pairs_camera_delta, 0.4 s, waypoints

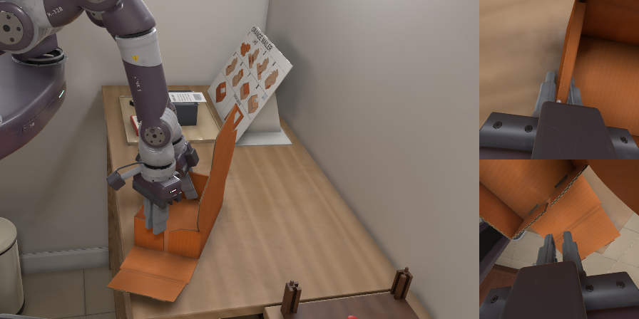R -172 133 1109, -10 86 50, 72 41 -56, 14. L -121 82 1381, 30 84 44, -20 51 -84, 15. Base. Camera 788, 11 -86 -49

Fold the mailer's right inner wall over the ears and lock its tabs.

R: position x=-17 y=+69 z=-77 rotation rx=-4.6 ry=+38.1 rz=+22.1 grip=-14 | L: position x=-1 y=+8 z=+4 rotation rx=+1.8 ry=+0.3 rz=-0.6 grip=-8 | base forward=+0 left=+0 turn_left=+0.0
